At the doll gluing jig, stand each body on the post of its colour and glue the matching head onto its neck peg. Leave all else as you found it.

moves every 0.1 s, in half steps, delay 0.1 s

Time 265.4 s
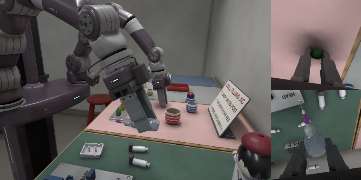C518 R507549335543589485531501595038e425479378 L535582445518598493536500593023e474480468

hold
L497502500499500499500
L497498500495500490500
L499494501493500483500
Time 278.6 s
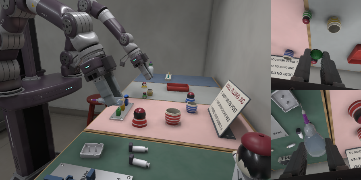C518 R485549372543589485531501595038e403478414 L519558479554582479536500593023e436468511

B464521500
B473515500
B484509500
hold
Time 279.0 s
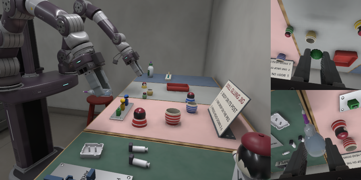C518 R475549388543589485531501595038e393478430 L508558496554582479536501593023e426468527

hold
hold
hold
hold
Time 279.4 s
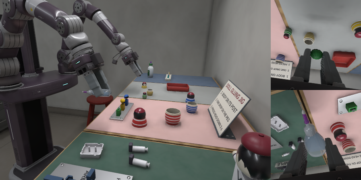C518 R475550388543589486531500595038e392478431 L508558496553582479536500593023e425468528

hold
hold
hold
hold
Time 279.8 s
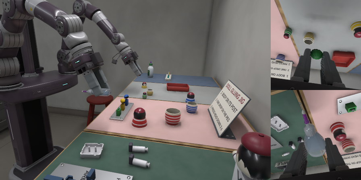C518 R474549389543589486531501595038e392478431 L508558496554582479536500593023e425468528

hold
R506498508498500496500 L501492487500506500500
R516500515497498489500 L501486472500514500500
R525502520493496483500 L503484457500520500500
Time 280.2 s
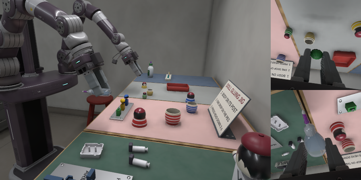C518 R475549389544588485531501595038e392478431 L508557495553582478538500593023e425468528

R531504525492496479500 L504484445500526500500
R537506533493496475500 L503488430499532499500
R545504537493496472500 L503490422499536499500
R546502539493496469500 L500492416500536500500
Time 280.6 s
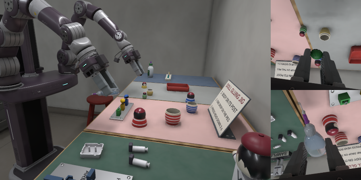C518 R482551395557580482528501596038e392477434 L509555483548582469554500584023e428470525

R546502541493496469500 L497494417500536500500
R540502536493496472500 L493496424499534499500
R537500533493496475500 L492498431499532499500
R534502533494496476500 L488500430499532499500
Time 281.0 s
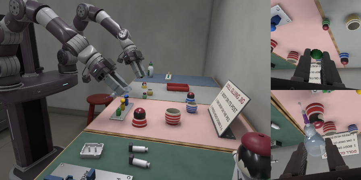C518 R493552403574564480526501597038e394482438 L509554466538582458575500566023e432474519

R532504534496496478500 L486502423499534499500
R527504530496496480500 L484506422500534500500
R520502523498498485500 L483508429500530500500
R512500516499498489500 L484510443497524500500
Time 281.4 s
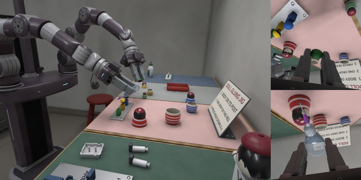C518 R500553410584551480523501597038e391498443 L507555449526582450589500546023e437480512

R503500508 L488510460497518500500
L492508476499510499500
L495504490500504500500
hold
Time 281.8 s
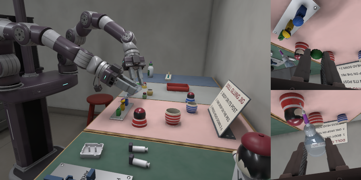C518 R502554412586547480523500597038e390503444 L504558439519582446594500533023e440485508

hold
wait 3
R497496500
hold
R497498500
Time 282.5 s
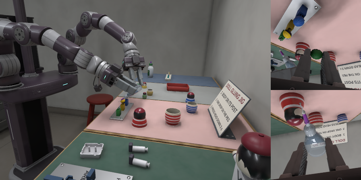C518 R502554412586547480523500597038e390503444 L504558439518582446595500532023e440485507

hold
hold
R499502501 L488502505500490500500
R497508500 L477506511500478500500
R496512502 L468508515499470499500
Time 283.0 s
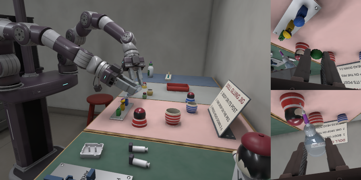C518 R502554411586547480523500597038e390504444 L503559440520582446594500535023e439484508

R496512502 L464512516500464500500
R496508502 L463512518501462501500
R496506502 L464512519501462501500
R497502500 L468510517500468500500
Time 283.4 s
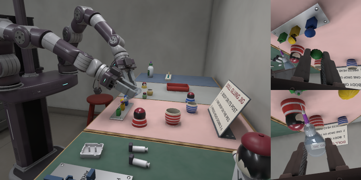C518 R501557412586547480523500597038e390507444 L496561443533582453581500558023e431478508

R499502501 L472508513500474500500
L483504507500484500500
hold
hold
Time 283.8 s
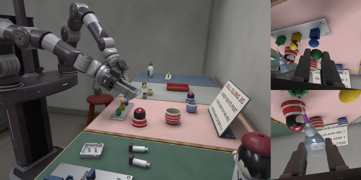C518 R501558412586547480523500597038e390507444 L491563446542582461569499573023e425475508

hold
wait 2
R500498500
hold
hold
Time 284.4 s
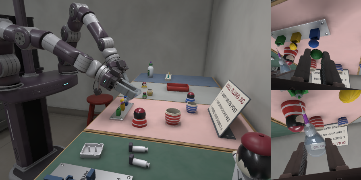C518 R502558412586547480523500597038e390507444 L491563446542582461568500573023e426475508

hold
R497498500500500500508
R500500500
hold
hold
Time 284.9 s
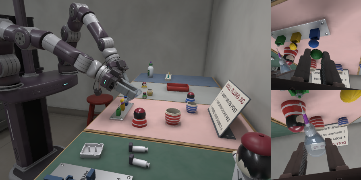C518 R502558411586547480523500597038e390507444 L491563446542582461568500573023e426475508

R497498500
hold
hold
hold
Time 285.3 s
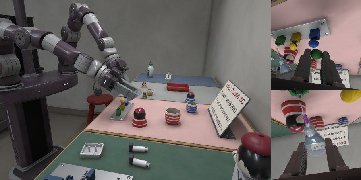C518 R502558411586547480523500597038e390508443 L491563446542582461568500573023e426475508

hold
hold
hold
hold
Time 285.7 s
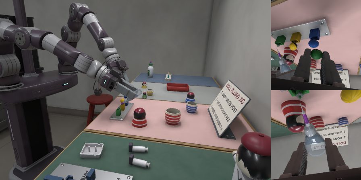C518 R502558411586547480523500597038e390508443 L491563446542582461568500573023e426475508

hold
R499498501500500500509
hold
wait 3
R501486499
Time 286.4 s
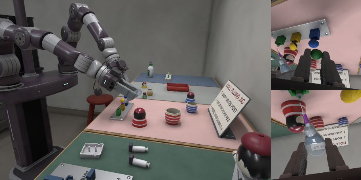C518 R502558411586547480523500597038e390507443 L491563446542582461568500573023e426475508

R504474496499502501500
R496466483500502508500
R484466470504504514500 L497498500
R469478459504504520500 L497492489500502500500
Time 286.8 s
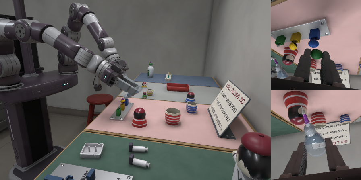C518 R502552408584550479524500597038e392500442 L491563446542582461568500573023e426475508

R461490454504504522500 L496486478500504500500
R455494452506506524500 L492482466500506500500
R450500450507506525500 L490478454500508500500
R449504449507508528500 L487480443499510501500
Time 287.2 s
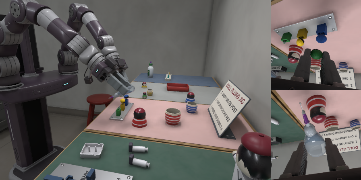C518 R493550398573565479527501596038e395482437 L490560440541582460571499571023e425476506

R443504444510508531500 L483492423499514501500
R440504441510508533500 L481506410499516499500
R447502445509508529500 L480522420499514499500
R456500456508508524500 L484534440499510499500
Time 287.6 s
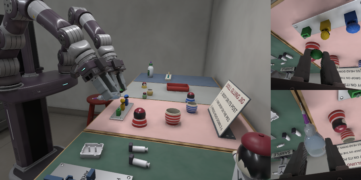C518 R481552386555581481532500595038e394479431 L487560422536582456577500563023e426481498

R467498471507506517500 L489536464499508499500
R478496480505504512500 L493528481
L497516495
R497498500 L499504501
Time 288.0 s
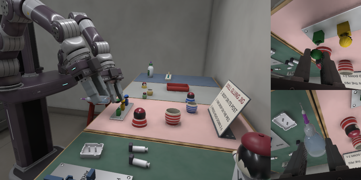C518 R475552379544588483536500593038e394481426 L485567415534582454580499559023e428488491

R499498501
hold
hold
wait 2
R500496506
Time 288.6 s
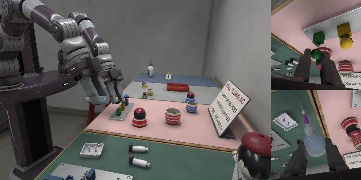C518 R475552379544588483536500593038e394482426 L485568415534582454580499560023e428488491

hold
R500498503
hold
hold
L503502500
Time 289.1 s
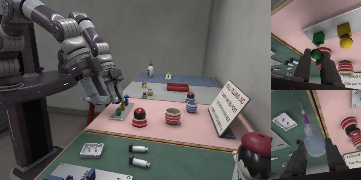C518 R475552379544588483536500593038e394482426 L485568415534582454580499560023e428488491

L505506497
L504508498
L503506500
L500504500
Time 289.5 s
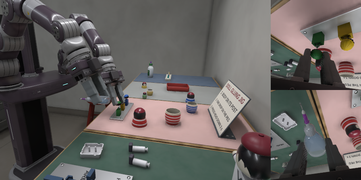C518 R475552379544588483536500593038e394482426 L486570414534582454580499560023e429490490

L499504501
L499504501
L500504503
L500504503
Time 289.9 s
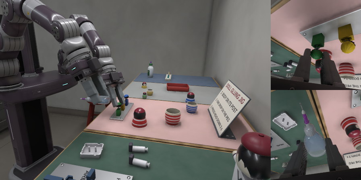C518 R475552379544588483536500593038e394482426 L486571414534582454580499560023e429491490

L497502503
L497500503
hold
hold
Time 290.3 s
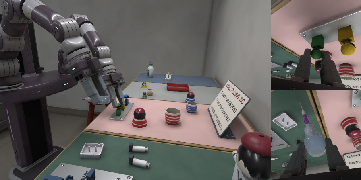C518 R475552379544588483536500593038e394482426 L486572414535582454580499560023e429491490

L499500501
L499502501
hold
hold
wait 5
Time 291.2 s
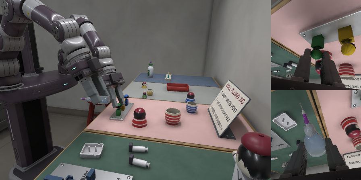C518 R475552379544588483536500593038e394482426 L486572414535582454580499560023e429491490

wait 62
L500496503
L500492503
L499490501
hold
hold
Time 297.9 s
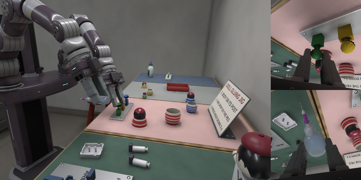C518 R475552379544588483536500593038e394482426 L486571414534582454580499560023e429491490

hold
L500502503
L500504503
hold
L499500501500500500517
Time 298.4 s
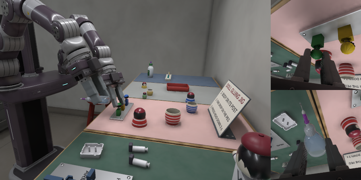C518 R475552379544588483536500593038e394482426 L486571414534582454580499560023e429491490

L499500501
hold
hold
hold
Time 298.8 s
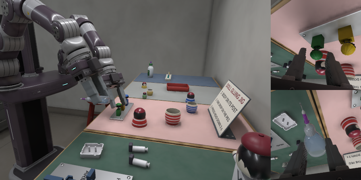C518 R475552379544588483536500593038e394482426 L486572414534582454580499560040e429491490

hold
hold
L500498503499490501500
L500498503499478501496
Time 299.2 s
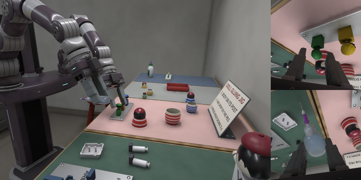C518 R475552379544588483536500593038e394482426 L486572414534582454580499560040e429491490

L497500503499470501500
L497500503499466501496
L500498503500464500500
L502498504500464500500
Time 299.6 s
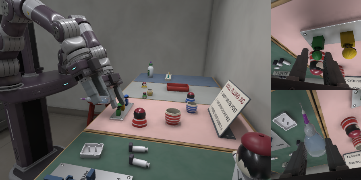C518 R475552379544588483536500593038e394482426 L486572414542582462566501575032e427492488

L500498506500462500500
L499496504500462500500
L499498504500466500500
L499498504499468499500
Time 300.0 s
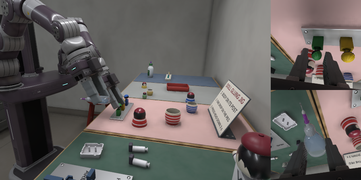C518 R475552379544588483536500593038e394482426 L487572415551582476543500591032e425495483

L500500506500474500500
L499498504500482500500
hold
hold
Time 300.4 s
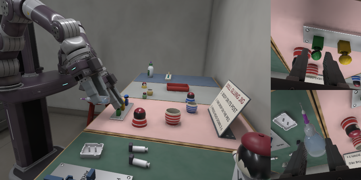C518 R475552379544588483536500593038e394482426 L487572415555582486524500597032e424499480

L500498503500500500500
hold
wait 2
L501500501500500500497
hold
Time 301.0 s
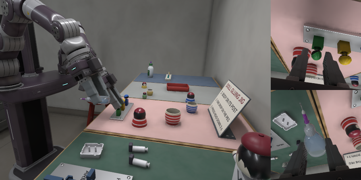C518 R475552379544588483536500593038e394482426 L487572415556582487523500597032e424499480

L500498503500500500497
hold
L499498501500500500497
L499498501
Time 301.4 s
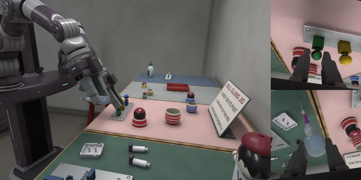C518 R475552379544588483536500593038e394482426 L487572415556582487523500597026e424499480

L500498503497500500497
hold
L499498504500500500497
L497498503
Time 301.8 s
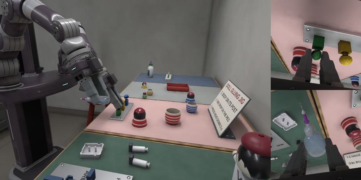C518 R475552379544588483536500593038e394482426 L487572415555582486523501597020e424499480

hold
hold
hold
L500494503
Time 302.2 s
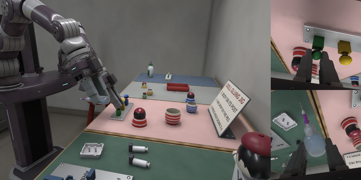C518 R475552379544588483536500593038e394482426 L487572415555582487523500597019e424499480

L500492503
hold
hold
hold
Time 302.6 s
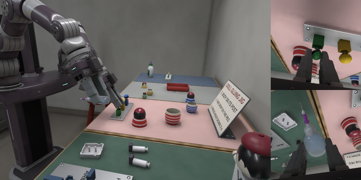C518 R475552379544588483536500593038e394482426 L487571415555582487523500597019e424499480

L497500503500500500496
hold
L499502501
L500502503
L500502503
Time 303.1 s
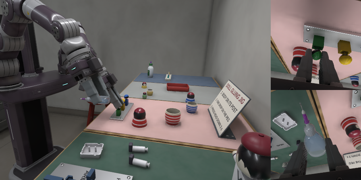C518 R475552379544588483536500593038e394482426 L487572415555582487523500597018e424499480

hold
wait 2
L497502503
hold
hold
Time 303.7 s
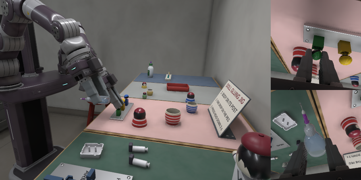C518 R475552379544588483536500593038e394482426 L487572415556582487523500597018e424499480

hold
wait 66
L500498503
L500494503
hold
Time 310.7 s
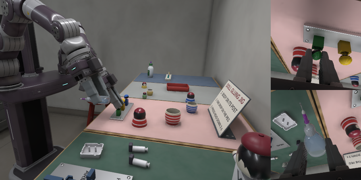C518 R475552379544588483536500593038e394482426 L487572415555582487523500597018e424499480

hold
hold
hold
L497490503
L497480503
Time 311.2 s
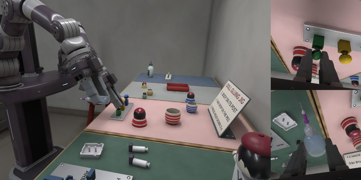C518 R475552379544588483536500593038e394482426 L487571415555582487523500597018e424499480

L499472504500502500500
L500466508500508500500
R503496508499498499500 L502466518500518500500
R508494515497498495500 L503470532500524500500
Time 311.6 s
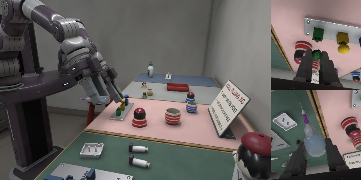C518 R475552379544588483536500593038e394482426 L487565416555582484528500596018e423496482

R517492526495498488500 L507478549500530500500
R527490535495496482500 L508488563500532500500
R537490546493494478500 L510494573500532500500
R543490554493494475500 L510500579500532500500
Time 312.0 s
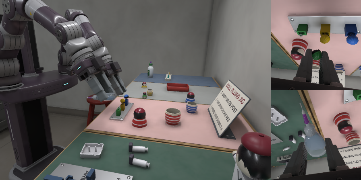C518 R480551385554582482533499594038e393480429 L489562427550582472549500587018e424485493

R546494557493494472500 L510504576500528500500
R546500557491492471500 L509506567500522500500
R540502549491494474500 L507504546501516499500
R533504541493496478500 L504502528501510499500
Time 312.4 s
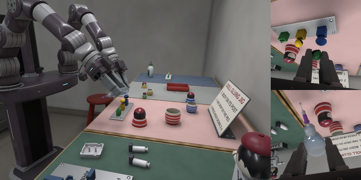C518 R490551397570568480528499596038e394478435 L491563442543582462565501576018e425477505

R530508538493496481500 L501502520503506500500
R531512541493496481500 L499500513
R531514544495494479500
R525512538496494480500
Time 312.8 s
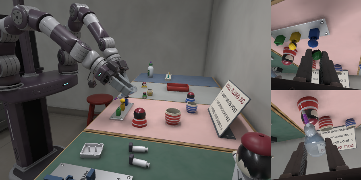C518 R498553406580556479525500597038e394488440 L491563446542582461568500573018e426476508

R517508529495496485500
R512504519498498490500
R506500511500498494500
R500500506
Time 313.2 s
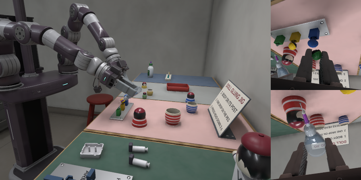C518 R502555411586547480523500597038e391503443 L491563446542582461568500573018e426476508

hold
hold
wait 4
R497500500
hold
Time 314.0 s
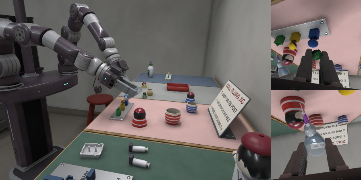C518 R502556411586547480523500597038e391504443 L491563446542582461568500573018e426476508

hold
hold
R500504500
R500508500
R499508501
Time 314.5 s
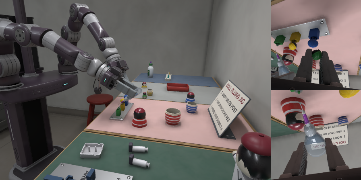C518 R502557411586547480523500597038e391504443 L491563446542582461568500573018e426476508

hold
R497500500
hold
hold
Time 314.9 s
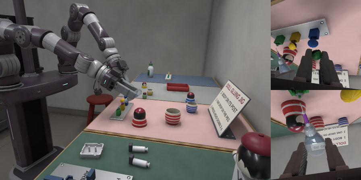C518 R502558411586547480523500597038e391506443 L491563446542582461568500573018e426476508

hold
R499498501499500499508
hold
R499498501
hold
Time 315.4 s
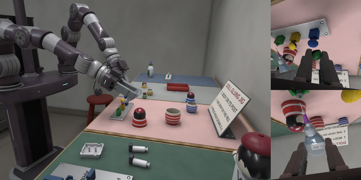C518 R502558411586547480523500597038e390507443 L491563446542582461568500573018e426476508

hold
hold
hold
hold
